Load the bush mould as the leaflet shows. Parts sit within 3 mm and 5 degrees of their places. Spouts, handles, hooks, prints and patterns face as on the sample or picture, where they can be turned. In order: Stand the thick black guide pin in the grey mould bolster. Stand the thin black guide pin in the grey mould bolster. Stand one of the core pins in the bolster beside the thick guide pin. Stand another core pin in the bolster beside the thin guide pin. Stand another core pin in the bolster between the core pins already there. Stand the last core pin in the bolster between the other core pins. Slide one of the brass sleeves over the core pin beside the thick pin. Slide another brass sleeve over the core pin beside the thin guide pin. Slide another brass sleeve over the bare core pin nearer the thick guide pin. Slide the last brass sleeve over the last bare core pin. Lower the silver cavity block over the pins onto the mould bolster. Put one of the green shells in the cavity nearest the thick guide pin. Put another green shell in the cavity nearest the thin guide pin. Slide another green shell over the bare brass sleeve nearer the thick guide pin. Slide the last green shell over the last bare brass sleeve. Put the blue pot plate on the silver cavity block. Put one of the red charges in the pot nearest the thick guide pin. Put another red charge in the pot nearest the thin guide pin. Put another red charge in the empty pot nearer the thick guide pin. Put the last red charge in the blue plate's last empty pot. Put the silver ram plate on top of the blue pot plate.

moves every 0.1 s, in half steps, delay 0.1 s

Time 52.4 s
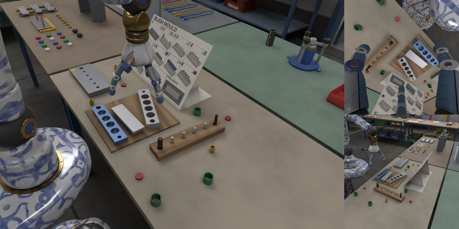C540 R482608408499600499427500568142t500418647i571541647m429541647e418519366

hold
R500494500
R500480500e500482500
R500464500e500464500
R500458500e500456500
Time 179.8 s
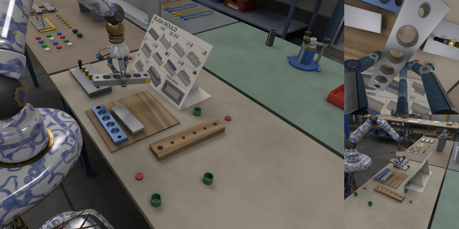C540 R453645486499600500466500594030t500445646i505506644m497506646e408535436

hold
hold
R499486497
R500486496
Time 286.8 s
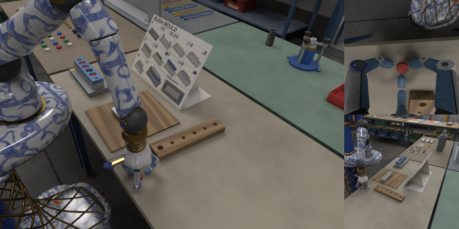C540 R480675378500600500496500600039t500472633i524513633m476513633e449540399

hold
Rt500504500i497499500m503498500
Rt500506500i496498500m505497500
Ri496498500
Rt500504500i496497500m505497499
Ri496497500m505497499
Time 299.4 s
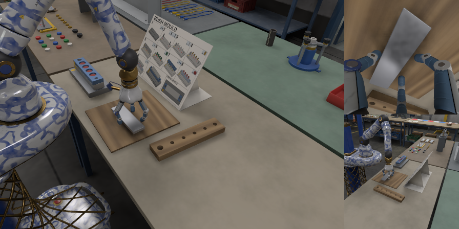C540 R468668446500600500580500561075t500443646i534520647m465520647e430533453

Ri496497500m504498500
Ri496497500m504498500
Ri495498500m504498500
Ri495498500m504498500
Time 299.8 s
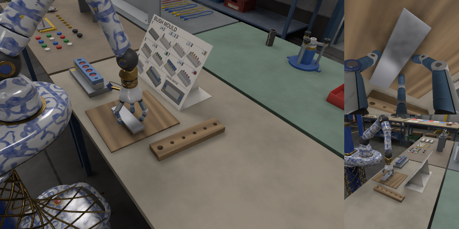C540 R468668446500600500580500561068t500443646i529517647m470517647e430533453

Ri495498500m504498500
Ri496497500m504498500
Ri496497500m504498500
Ri496497500m504497500
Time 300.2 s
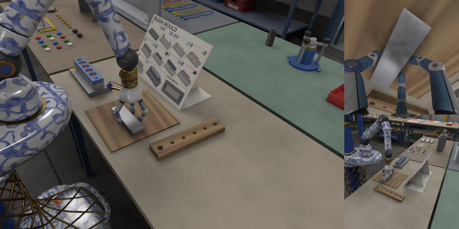C540 R468668446500600500580500561061t500443646i524514647m474515647e430533453

Ri495497500m504497500
Ri495497500m504497500
Ri495497500m504498500
Ri495497500m504498500
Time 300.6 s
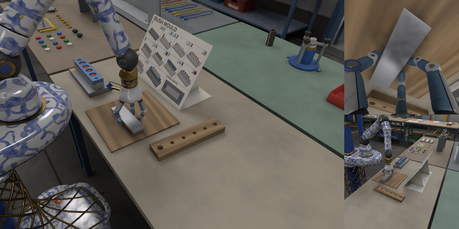C540 R468668446500600500580500561053t500443646i519511647m479512647e430533453

Ri499500500m504498500
R500500500m504498500
Rm505497500
Rm505497500
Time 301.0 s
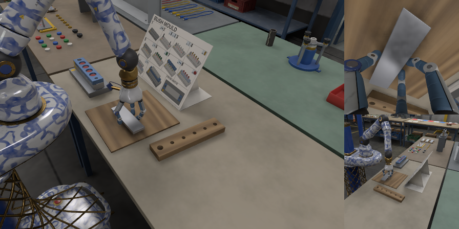C540 R468668446500600500580500561048t500443646i516510647m483510647e430533453

Rm505497499
Rm505496499
Rm505496499
Rm505496499
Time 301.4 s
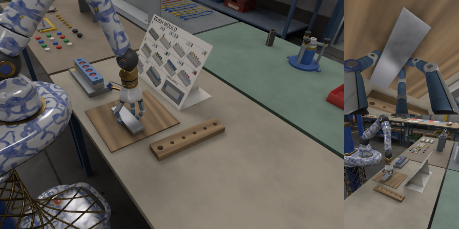C540 R468668446500600500580500561045t500442646i516510647m487508647e430533453

Rm505496499
Rm506495499
hold
Rm506495499
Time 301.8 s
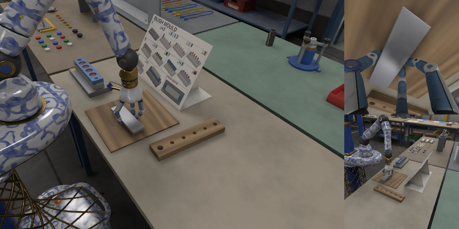C540 R468668446500600500580500561044t500442646i516510647m491507648e430533453

Rt500518499i483489490m518488487
Rt500534494i468481475m531480470
Rt500546488i462478463m537475455
Ri467480467m533475459
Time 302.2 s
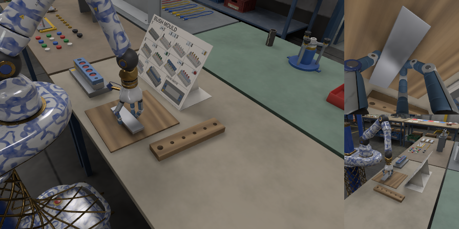C540 R468668446500600500580500561033t500444646i509507643m498506645e430533453

Rt500544487i467479467m533474459
R500492500
R500484500t500543488
R500468500
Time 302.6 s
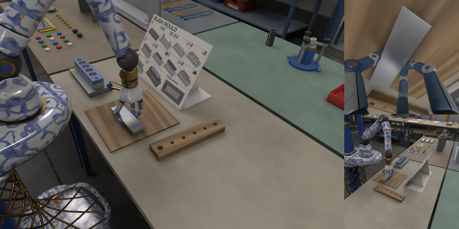C540 R468668446500600499580500561032t500446646i508507643m499507645e430533453

R497452501
R493448505
R483444516
R470450530
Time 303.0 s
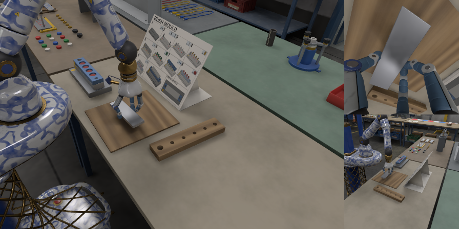C540 R467660447501600500580500561032t500446646i508507643m499507645e424528452

R457460544i467479467m532473460
R447466554e440486518
R438464564499502502500e432486516
R429462568e428484507
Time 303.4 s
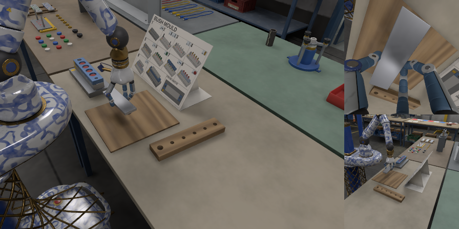C540 R459652456501600500580500561032t500446646i508507643m499507645e411523454

R425462568
R423466572501500503500
R421478573
R418488574
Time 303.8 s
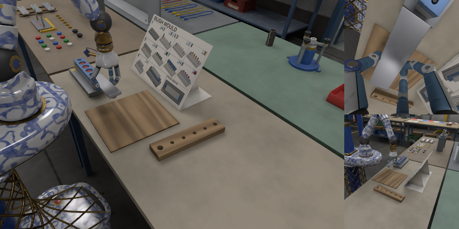C540 R445646470501600500580499560032t500446646i508507643m499507645e395518454

R417492571501502503500m532472461
R415494570
R416492568e448514515
R417492567e448516515
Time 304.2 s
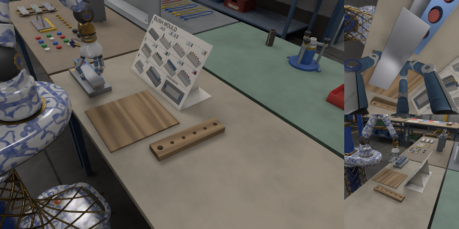C540 R424645488501600500581499559032t500446646i508507643m498507645e383519456

R419492563
R427490556501502503500
R434492546
R443494539
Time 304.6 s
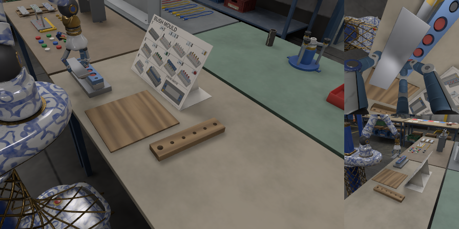C540 R407644502501600500581499558032t500446646i508507643m498507645e372522458

R457496530
R470500521
R482506514
R490504506m531472461
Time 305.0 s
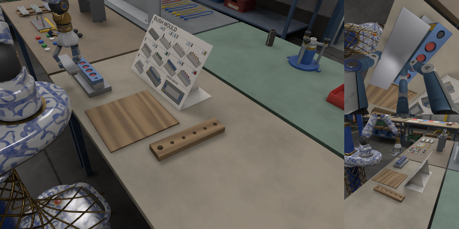C540 R397645509501600500581499558032t500446646i508507643m498507645e366524460

hold
hold
R501492498498500504500
hold
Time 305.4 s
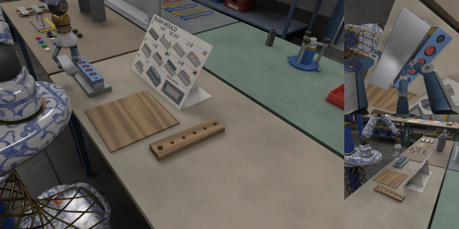C540 R395647510501600500581499558031t500446646i508507643m498507645e366525461

hold
R509494504
R520494510
R532496516498500504500
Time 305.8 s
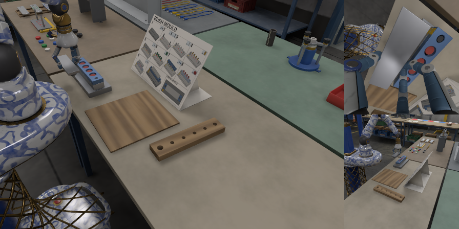C540 R396647510500600500581500558031t500446646i507507643m498506645e367525462

R541496522m531471462
R546496524496500503500
R546494524
R546494524
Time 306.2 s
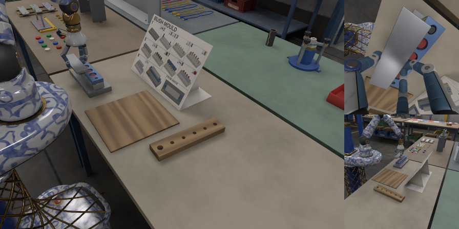C540 R405647515499600498581502558031t500446646i507507643m498506645e371529468

R541496522499500502500
R528504516e511522523
R514510507499500502500e504518520
R506512501e505512513
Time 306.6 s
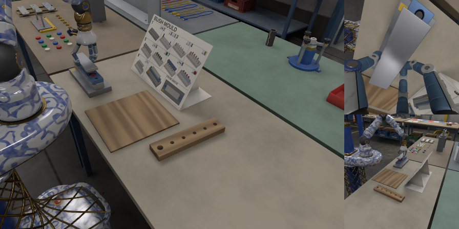C540 R413649520498600497581503558031t500446646i507507643m498506645e375533473

R503510499e505508507
R498508499e505506504
R498504499e505504504
R498502499e503504504
